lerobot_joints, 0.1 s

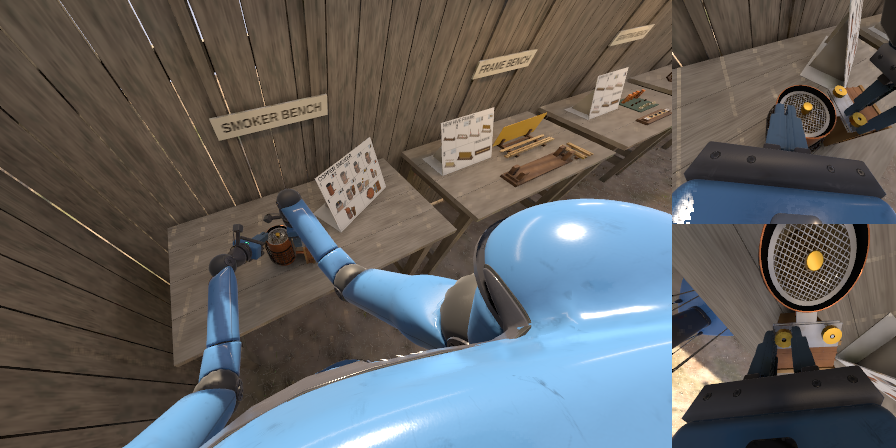R joints -12 30 74 0 -104 119, 600 -103 174, 0 1 -100, 96 -28 0, 23. L joints -9 15 80 40 -47 132, 664 12 187, 64 -58 -50, -67 -74 0, 3. Torso joints 835. Base. Head -25 52. Camera 97 -32 904, 56 -26 -79, -42 -91 0
{"right_j1.pos": -12.1, "right_j2.pos": 30.4, "right_j3.pos": 73.8, "right_j4.pos": 0.3, "right_j5.pos": -104.2, "right_j6.pos": 118.7, "right_grip.pos": 25, "left_j1.pos": -9.5, "left_j2.pos": 14.7, "left_j3.pos": 80.4, "left_j4.pos": 40.0, "left_j5.pos": -47.0, "left_j6.pos": 132.3, "left_grip.pos": 3, "t1.pos": 834.8, "forward.pos": 0.0, "left.pos": 0.0, "turn_left.pos": 0.0, "pan.pos": -25.1, "tilt.pos": 52.2}

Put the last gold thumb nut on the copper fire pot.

{"right_j1.pos": -12.0, "right_j2.pos": 30.4, "right_j3.pos": 73.6, "right_j4.pos": 0.4, "right_j5.pos": -104.0, "right_j6.pos": 145.4, "right_grip.pos": 0, "left_j1.pos": -9.5, "left_j2.pos": 14.8, "left_j3.pos": 79.9, "left_j4.pos": 39.9, "left_j5.pos": -47.1, "left_j6.pos": 132.3, "left_grip.pos": 7, "t1.pos": 834.6, "forward.pos": 0.2, "left.pos": 0.0, "turn_left.pos": 0.0, "pan.pos": -25.0, "tilt.pos": 52.2}
